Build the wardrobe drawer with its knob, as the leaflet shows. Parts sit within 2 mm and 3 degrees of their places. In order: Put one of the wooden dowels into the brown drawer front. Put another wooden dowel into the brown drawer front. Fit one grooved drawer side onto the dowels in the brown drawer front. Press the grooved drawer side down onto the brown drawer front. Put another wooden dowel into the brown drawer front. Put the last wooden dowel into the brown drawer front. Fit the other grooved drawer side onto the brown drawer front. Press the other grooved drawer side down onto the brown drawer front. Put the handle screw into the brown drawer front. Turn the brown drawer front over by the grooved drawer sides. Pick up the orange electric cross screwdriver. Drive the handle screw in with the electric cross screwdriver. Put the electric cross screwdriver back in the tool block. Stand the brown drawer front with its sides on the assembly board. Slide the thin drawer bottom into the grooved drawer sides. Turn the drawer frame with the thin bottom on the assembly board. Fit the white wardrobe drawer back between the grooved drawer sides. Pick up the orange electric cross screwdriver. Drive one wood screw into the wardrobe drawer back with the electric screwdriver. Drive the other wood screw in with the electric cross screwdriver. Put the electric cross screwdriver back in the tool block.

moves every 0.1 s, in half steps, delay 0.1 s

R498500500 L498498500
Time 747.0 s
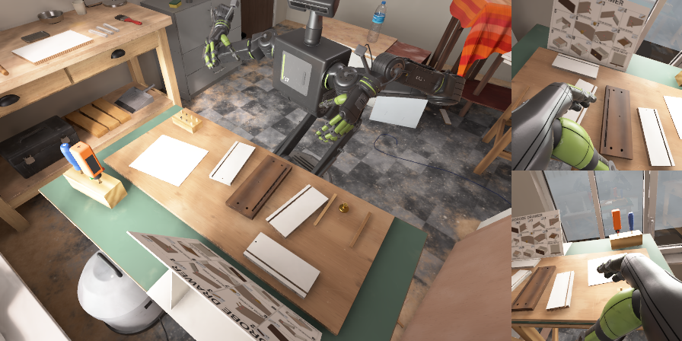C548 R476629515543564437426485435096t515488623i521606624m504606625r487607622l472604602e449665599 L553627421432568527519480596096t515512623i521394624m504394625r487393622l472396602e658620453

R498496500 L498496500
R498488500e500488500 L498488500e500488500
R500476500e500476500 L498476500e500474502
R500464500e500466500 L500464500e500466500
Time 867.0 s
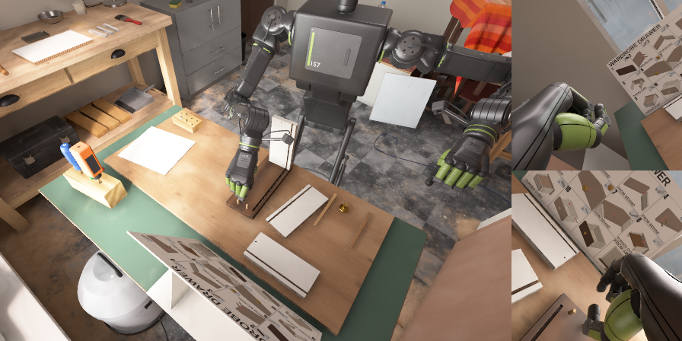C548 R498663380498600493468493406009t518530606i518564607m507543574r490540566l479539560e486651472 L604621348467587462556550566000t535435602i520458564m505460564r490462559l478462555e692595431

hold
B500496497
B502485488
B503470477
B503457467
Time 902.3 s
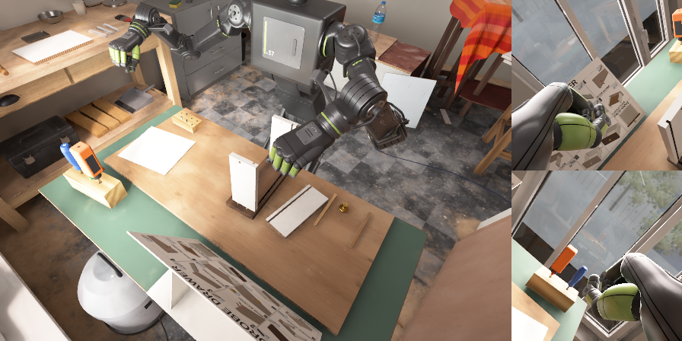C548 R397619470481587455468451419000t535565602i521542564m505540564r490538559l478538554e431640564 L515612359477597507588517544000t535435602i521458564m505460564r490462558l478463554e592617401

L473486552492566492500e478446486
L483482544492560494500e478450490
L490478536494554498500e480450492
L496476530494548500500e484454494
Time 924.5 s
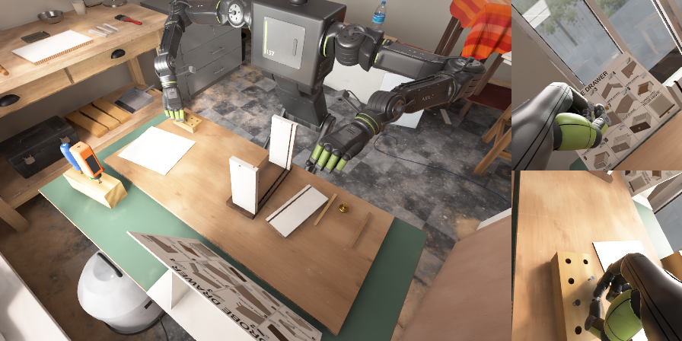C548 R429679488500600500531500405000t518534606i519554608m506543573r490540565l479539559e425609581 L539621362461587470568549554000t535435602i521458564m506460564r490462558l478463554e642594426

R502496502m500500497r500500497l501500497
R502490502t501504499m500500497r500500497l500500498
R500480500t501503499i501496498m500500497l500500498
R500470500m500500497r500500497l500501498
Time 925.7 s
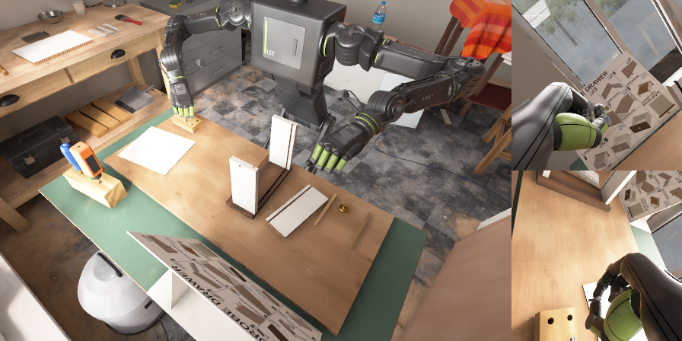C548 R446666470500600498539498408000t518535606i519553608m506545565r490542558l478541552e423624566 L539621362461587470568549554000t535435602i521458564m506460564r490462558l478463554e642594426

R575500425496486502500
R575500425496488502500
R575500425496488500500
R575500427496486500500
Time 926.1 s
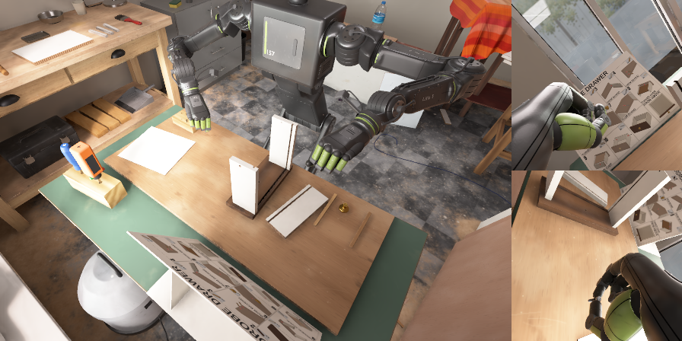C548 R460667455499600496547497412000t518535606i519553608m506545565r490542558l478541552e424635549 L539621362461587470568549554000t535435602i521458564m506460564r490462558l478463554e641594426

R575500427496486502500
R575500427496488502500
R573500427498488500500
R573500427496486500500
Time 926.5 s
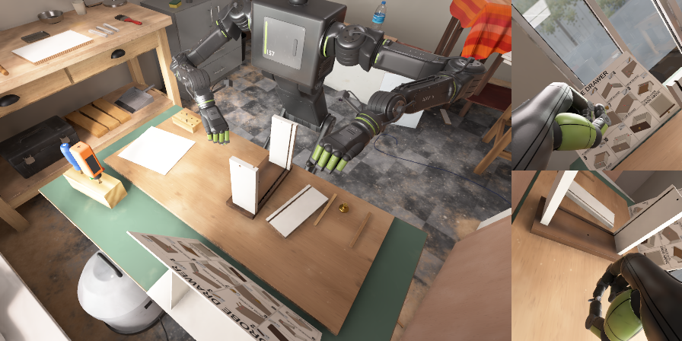C548 R477667438499600495556496417000t518535606i519553608m506545565r490542558l478541552e430642527 L539621362461587470568549554000t535435602i521458564m506460564r490462558l478463554e642594426

R573500427496486500500
R571500427496488500500
R573500427496488502500
R573500429496488502500
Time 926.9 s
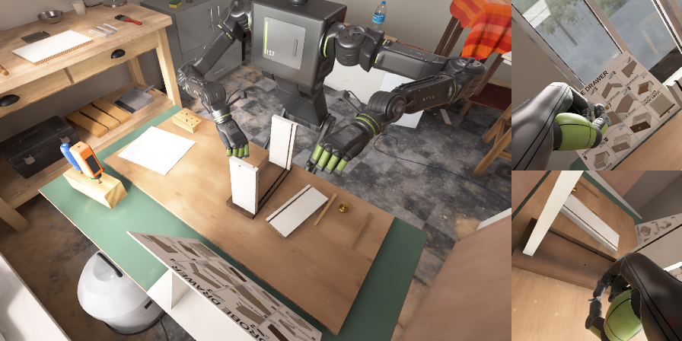C548 R495668419500600493565495424000t518535606i519553608m506545565r490542558l478541552e443643502 L539621362461587470568549554000t535435602i521458564m506460564r490462558l478463554e642594426

R565504435494488500500
R555510445496490500500
R538520460496494500500
R520532480
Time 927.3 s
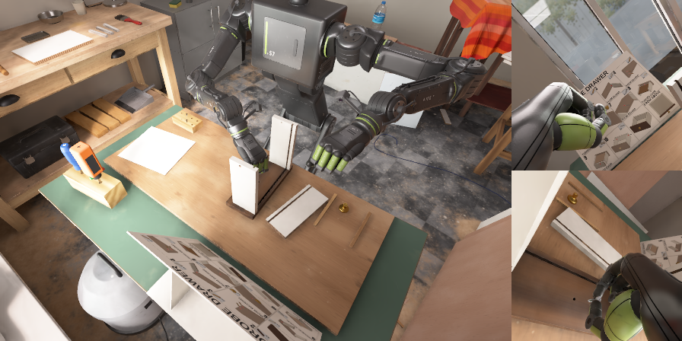C548 R508670406500600491570494429000t518535606i519553608m506545565r490542558l478541552e453641490 L539621362461587470568549554000t535435602i521458564m506460564r490462558l478463554e642594426

R506534496498498500500
R500526502
R498514502
hold
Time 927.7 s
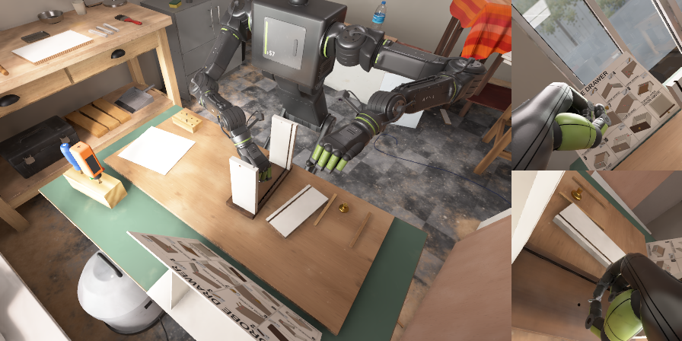C548 R508676405500600490571493430000t518535606i519553608m506545565r490542558l478541552e455643490 L539621362461587470568549554000t535435602i521458564m506460564r490462558l478463554e642594426

hold
R500498504
hold
R500500504502500500500
R500500506506500502500
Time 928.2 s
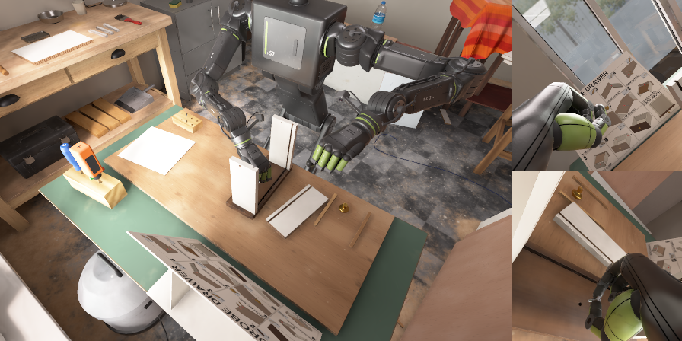C548 R508677405500600491571494430000t518535606i519553608m506545565r490542558l478541552e455643490 L539621362461587470568549554000t535435602i521458564m506460564r490462558l478463554e642594426

R502502506512500506500
R502506508518500510500
R502506510518500510500
R502504510514500508500
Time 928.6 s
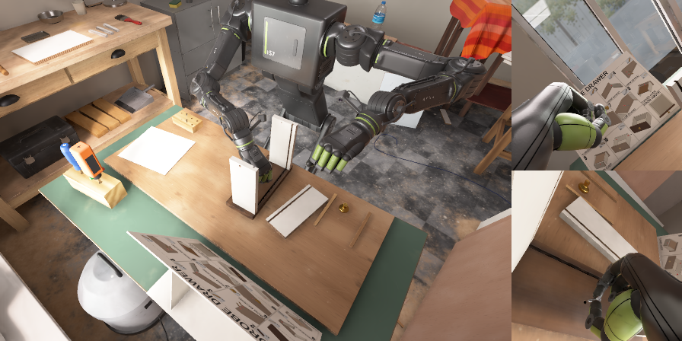C548 R509678406494600501571505430000t518535606i519553608m506545565r490542558l478541552e457641487 L539621362461587470568549554000t535435602i521458564m506460564r490462558l478463554e642594426

R502500506
R500498504502500502500
hold
hold
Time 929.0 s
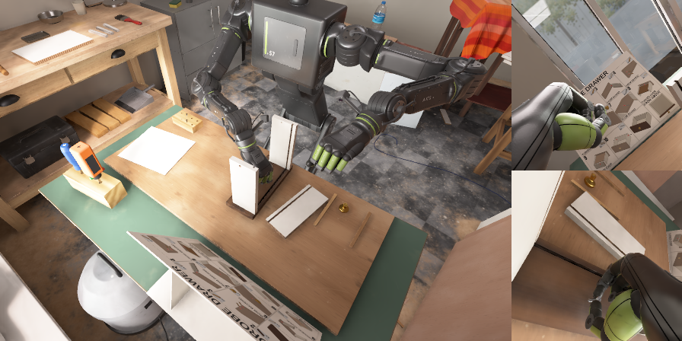C548 R509679407491599506571510430000t518535606i519553608m506545565r490542558l478541552e458640485 L539621362461587470568549554000t535435602i521458564m506460564r490462558l478463554e642594426

hold
R500500502e496490496
Re492486494
R498500500
Re496490494
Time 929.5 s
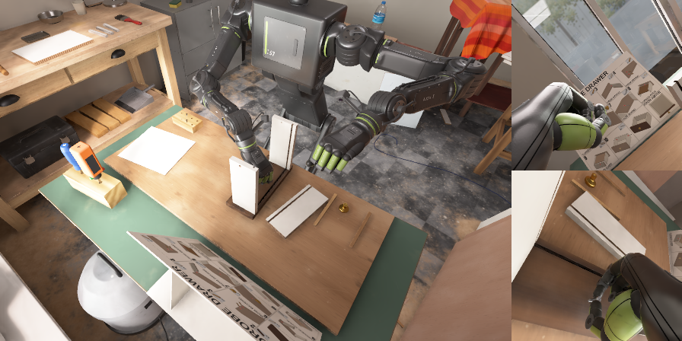C548 R509679407491599506571510430000t518535606i519553608m506545565r490542558l478541552e457638485 L539621362461587470568549554000t535435602i521458564m506460564r490462558l478463554e642594426

R500500502
hold
R500500500
hold
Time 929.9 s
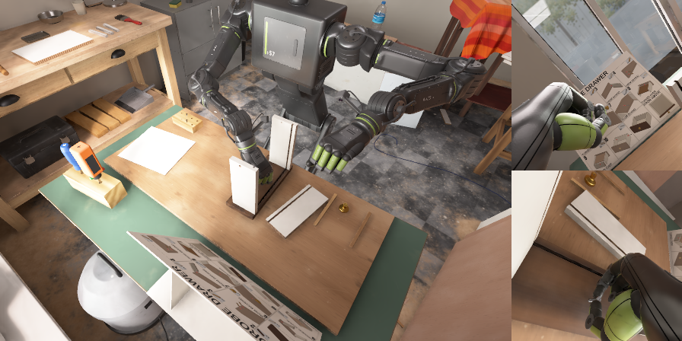C548 R509680407491599506571510430000t518535606i519553608m506545565r490542558l478541552e456637484 L539621362461587470568549554000t535435602i521458564m506460564r490462558l478463554e642594426

R500500502
R498500502
R498500502t501503499r500501500
R500500502
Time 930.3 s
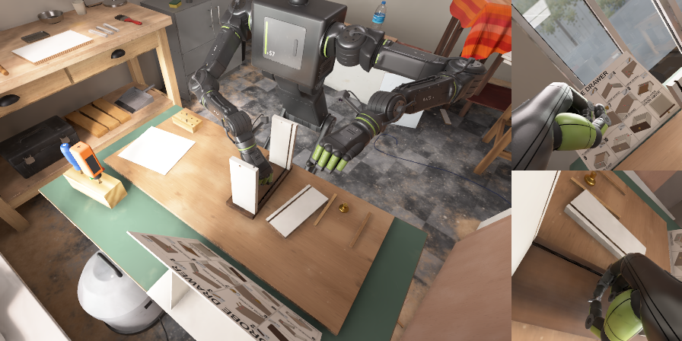C548 R509680406491599506571510430000t518535606i519553608m506545565r490542558l478541552e457637484 L539621362461587470568549554000t535435602i521458564m506460564r490462558l478463554e642594426

R500500502
R500502504
R500502504
R500502502
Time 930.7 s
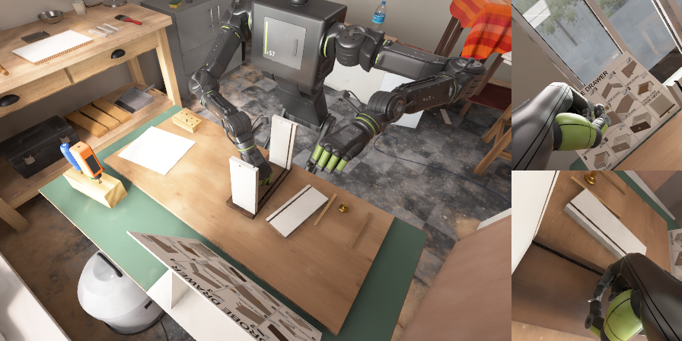C548 R509681406491599506571510430000t518535606i519553608m506545565r490542558l478541552e457637484 L539621362461587470568549554000t535435602i521458564m506460564r490462558l478463554e642594426

hold
R500500504
hold
hold
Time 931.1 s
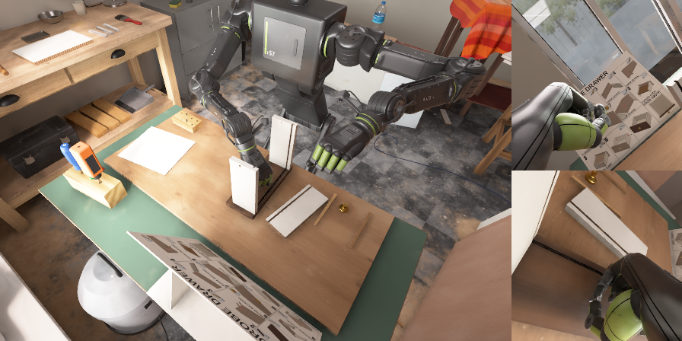C548 R509681406491599506571510430000t518535606i519553608m506545565r490542558l478541552e457637484 L539621362461587470568549554000t535435602i521458564m506460564r490462558l478463554e642594426

hold
hold
hold
R498498504
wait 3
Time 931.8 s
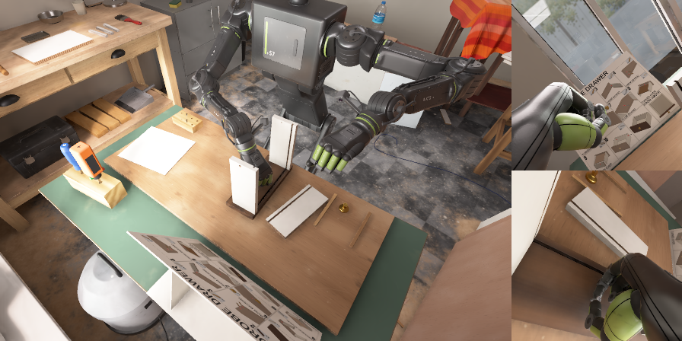C548 R509682407491599506571510430000t518535606i519553608m506545565r490542558l478541552e457638484 L539621362461587470568549554000t535435602i521458564m506460564r490462558l478463554e642594426

hold
R500500502
R500502502
R500502502
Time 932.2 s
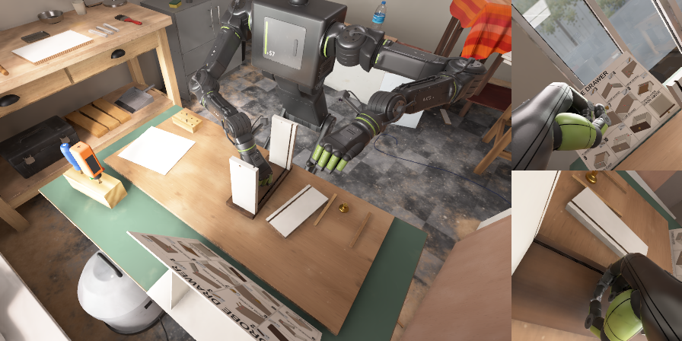C548 R509682406491599506571510430000t518535606i519553608m506545565r490542558l478541552e457638484 L539621362461587470568549554000t535435602i521458564m506460564r490462558l478463554e642594426

R500502504
hold
hold
hold
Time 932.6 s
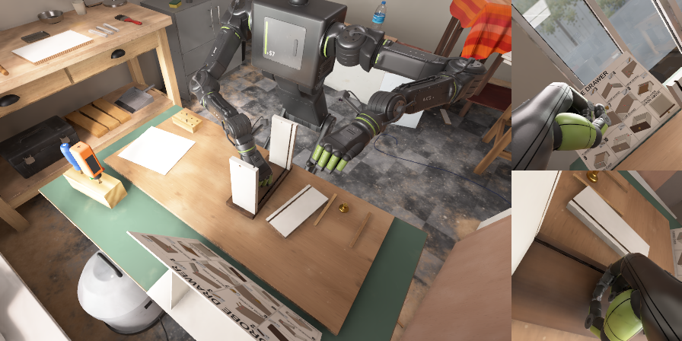C548 R509683407491599506571510430000t518535606i519553608m506545565r490542558l478541552e457638485 L539621362461587470568549554000t535435602i521458564m506460564r490462558l478463554e642594426

Rt501502499i500498499
Rt499500500i500499500
Rt500498500i500502500
Rt500495500i500504500
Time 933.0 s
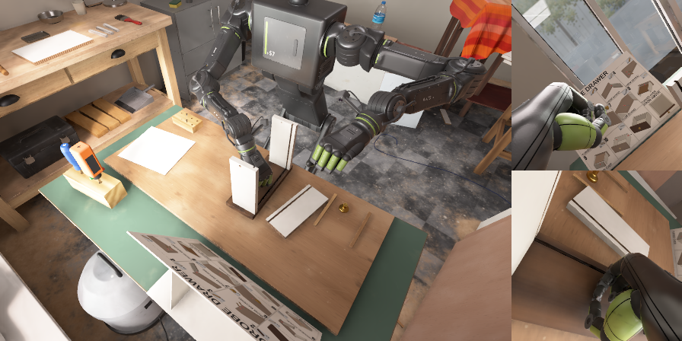C548 R509683407491599506571510430000t518535606i519553608m506545565r490542558l478541552e457638485 L539621362461587470568549554000t535435602i521458564m506460564r490462558l478463554e642594426

Rt500491501i499511499m500499502r500500502l500500502
Rt500494501i499510500m500499505l501498503
Rt499500500m500499507r500497504l501497503
R500498502m500500506r500498504l501498503
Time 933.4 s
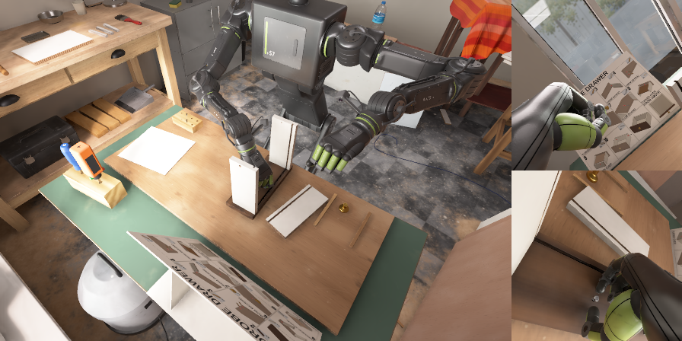C548 R509683407491599506571510430011t518527607i518564607m506543569r490542560l479539555e457638485 L539621362461587470568549554000t535435602i521458564m506460564r490462558l478463554e642594426

R500496502i499501500m500500504r500500503l500499503
R500490502t500501500r500501503
R500482502i499500500m500500502r500500502l500500502
R500472502r500500502
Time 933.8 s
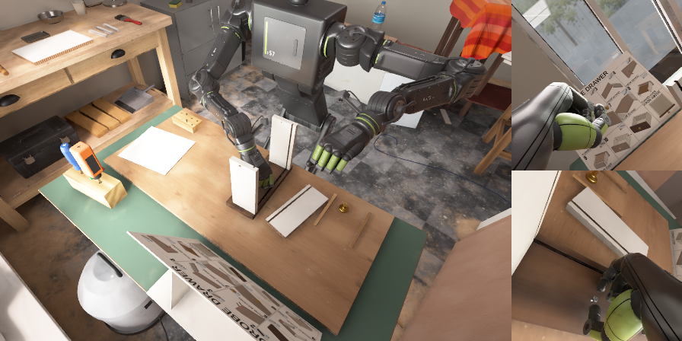C548 R509681406491599506571510430009t517530606i518565608m507543573r490541564l478538558e457638484 L539621362461587470568549554000t535435602i521458564m506460564r490462558l478463554e642594426

R498466504l501500501
R498464502r500499501l500501501
R500470502r500499501
R502478502
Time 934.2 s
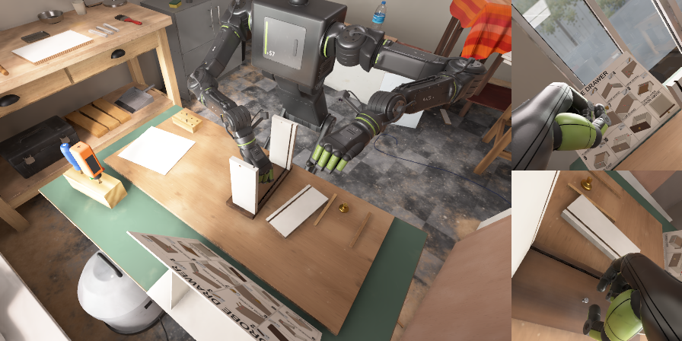C548 R508675406491599506571510430009t517530607i518565608m507543574r490540565l479539559e456635483 L539621362461587470568549554000t535435602i521458564m506460564r490462558l478463554e642594426

R500486502
hold
hold
R500498504
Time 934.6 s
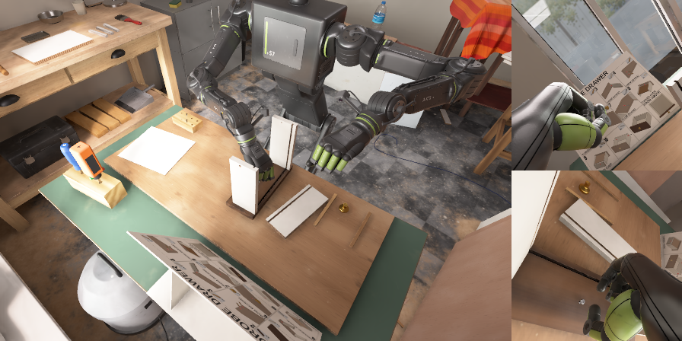C548 R509673406491599506571510430009t517530607i518565608m507543574r490540566l478539559e456634483 L539621362461587470568549554000t535435602i521458564m506460564r490462558l478463554e642594426

hold
hold
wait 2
Lt500502503i500503506
Lt499516513i500504531m500499502r500500501
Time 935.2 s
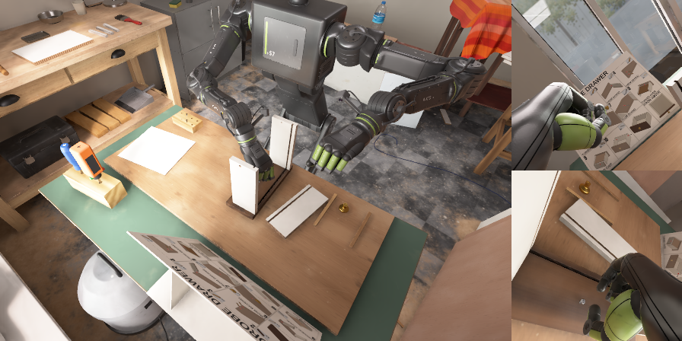C548 R509673407491599506571510430009t517530607i518565608m507543574r490540566l478539559e456634483 L539621362461587470568549554000t535435602i521458564m506460564r490462558l478463554e642594426

Lt492542523i499481556m500499505r500500502l501500501
Lt488562519i499443554m501497508r500499505l501500502
Lt485556508i497435530m501498507l501499504
Lt486537498i495457504m500498505
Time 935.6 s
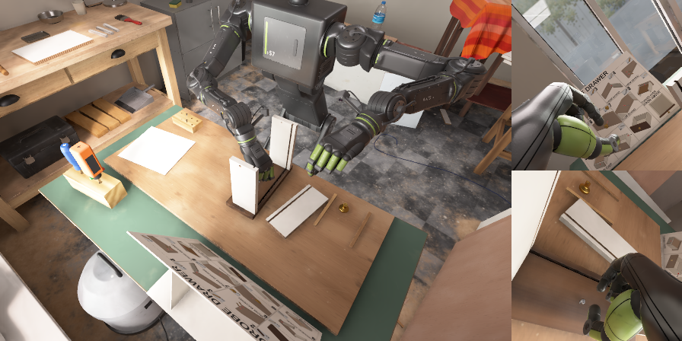C548 R509673407491599506571510430009t517530607i518565608m507543574r490540566l478539559e456634483 L539621362461587470568549554028t527485627i520425626m506458570r490462562l478463556e642594426

Lt491518496i496481496m500499503
Li498493498r500499501l501499501
Lr500499501
R500494502 Lr500499501l500499501
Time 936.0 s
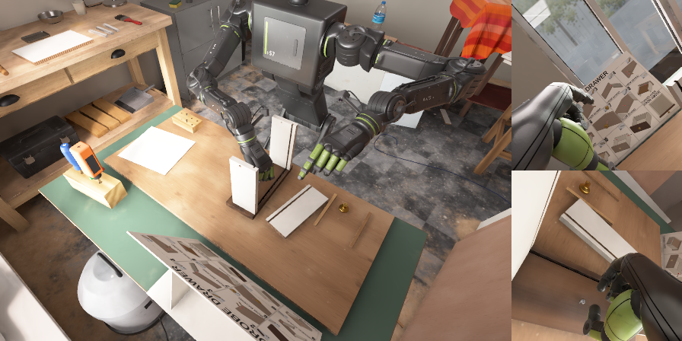C548 R509673407491599506571510430009t517530607i518565608m507543574r490540566l478539559e456634483 L539621362461587470568549554071t515511623i515394624m506457574r490461564l479461559e642594426

R500490502 Lr500499501
R500482502 Lr500499501
R502474502
R502472500 Lr500500501
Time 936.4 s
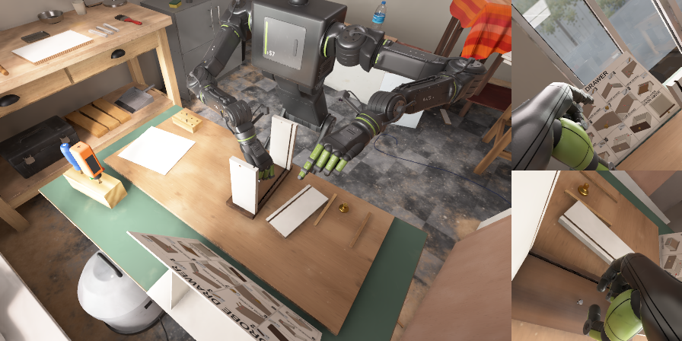C548 R509669406491599506571510430009t517530607i518565608m507543574r490540566l478539559e455633482 L539621362461587470568549554071t515512623i515394624m506457574r490460565l478461560e642594426

R502478500
R502486502
R500492504
hold
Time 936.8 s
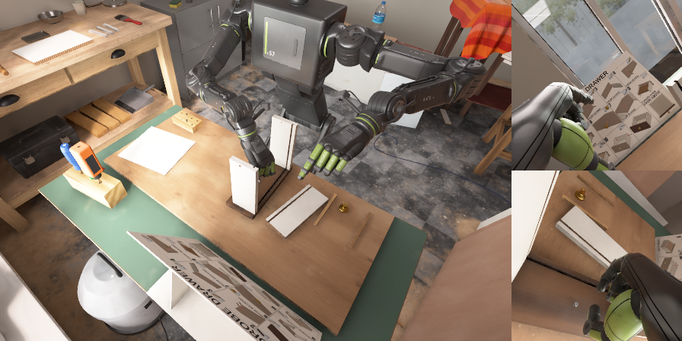C548 R509667406491599506571510430009t517530607i518565608m507543574r490540566l478539559e455632481 L539621362461587470568549554071t515512623i515394624m506457574r490460566l478461560e642594426

hold
R500498502
Rt501500501i500500502
Rt501494508i498508510
Rt501480517i497523517
Rt500469516i498531514
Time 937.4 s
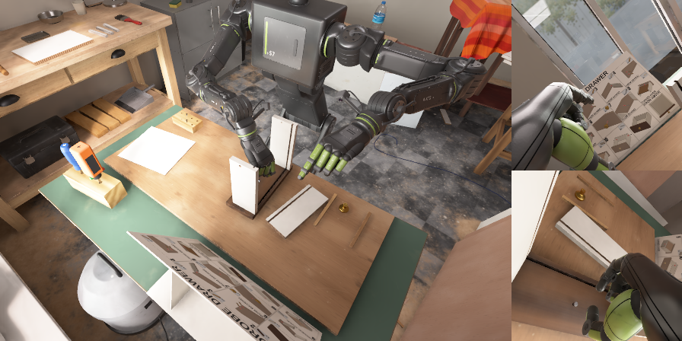C548 R509667406491599506571510430015t518526612i516570615m506543574r490540566l478539559e455631481 L539621362461587470568549554071t515512623i515394624m506457574r490460566l478461560e642594426

Rt499468509i500530505
Rt498477500i501518499
Rt497488498
hold
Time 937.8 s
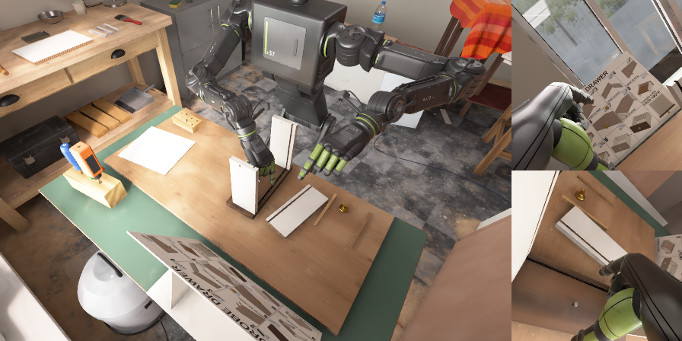C548 R509666406491599506571510430068t517491624i515604624m506543574r490540566l478539559e455631481 L539621362461587470568549554071t515512623i515394624m506457574r490460566l478461560e642594426

hold
R502482506500506498500t500516501i500490501 L492496502502498500500t500485502i500510502
R504464510500512496500i500489501 L482496500506498500500t500483502i500511502
R508440514498520492500t500514501i500487501 L468494496510496500500t500486501i500513501
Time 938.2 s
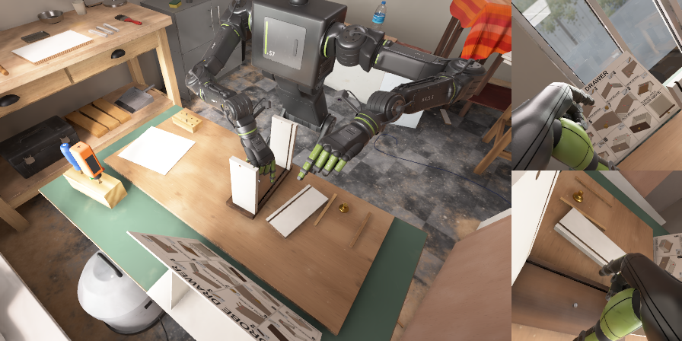C548 R510663407493600506568509427055t515500625i515596625m506543574r490540566l478539559e455631481 L538621361461588472568548556056t515501625i515403626m506457574r490460566l478461560e640595424

R510422516498526490500t500511500i500487500 L456492491514496498500t500491500i500511500
R512408518498530488500t500513500i500487500e488470492 L450490487516496498500t500491499i500510499
R514402520498532488500t500512500i500488500 L448490487516494500500t500489500i500511500e447516453
R514400522500532488500t500510500i500488500 L448492487516494500500t500489500i500512500e445514457
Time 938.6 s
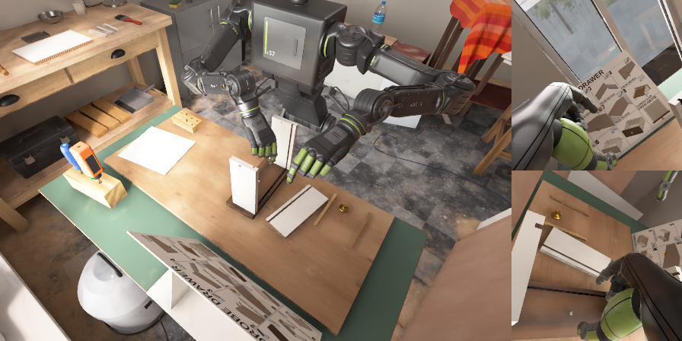C548 R512644410502600505551503414033t515514625i515581625m506543574r490540566l478539559e452626480 L527620359463591481566540563037t515488624i515416625m506457574r490460566l478461560e630600414

R516402524500532488500t500500499i500497500m500500499 L448490489518494498500t500501500i500502500e439514457
R516400522498534488500t500505499i500494499m500500497r500501498l501500498e496450482 L450492491518494498500t500491499i500511499m500500499r500500499l501500499
R514402522498534488500t500502500i500497500m499500500r500501500l501500500e492438482 L450492493516494500500t500498500i500505500m500499500r500499500l501500500
R514404522498532488500m500500501r500500501e490426484 L452492505516494500500t500497500r500500501
